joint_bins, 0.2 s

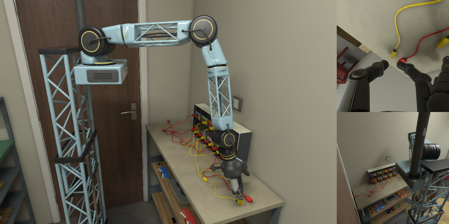R joints 18 80 -12 90 -34 -14 -44, 711 -338 67, 33 -18 -93, 48 87 0, 21, tips 0 -24 175, 30 125 157, 0 21 178, -30 125 157. Torso joints 955. Base. Camera 286 -1076 737, 11 94 -34, 99 -11 2

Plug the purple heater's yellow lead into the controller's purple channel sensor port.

128 129 128 127 127 129 128 36 128 128 128 128 128 128 128 128 128 128 128 128 128 128 128 128
